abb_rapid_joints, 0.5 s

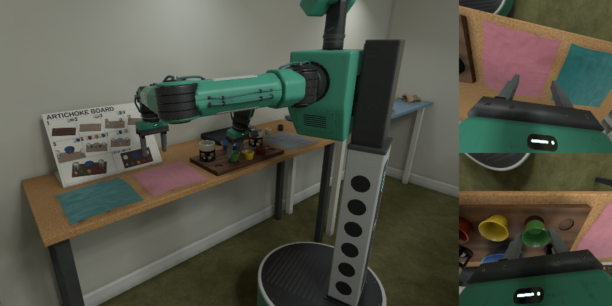R joints 77 1 -100 109 60 -92 116, 408 114 64, 26 -3 -97, 10 99 0, 57. L joints 88 68 -95 101 88 -83 18, 561 429 139, 0 0 -100, 27 96 0, 68. Torso joints 634. Base. Camera -270 1142 523, 53 -77 -35, -83 -56 -1
T_ROB_R: MoveAbsJ [76.6,0.7,-99.6,108.9,60.4,-92.1,116.1], vmax, fine, tool0;
T_ROB_R: g_MoveTo 57.0;
T_ROB_L: MoveAbsJ [88.4,67.8,-95.1,101.2,88.0,-83.5,18.1], vmax, fine, tool0;
T_ROB_L: g_MoveTo 68.3;
Set_torso [634.5];
Set_base [0.0,0.0,0.0];

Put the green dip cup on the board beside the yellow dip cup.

T_ROB_R: MoveAbsJ [76.0,0.7,-100.3,108.8,59.6,-91.7,116.3], vmax, fine, tool0;
T_ROB_R: g_MoveTo 54.1;
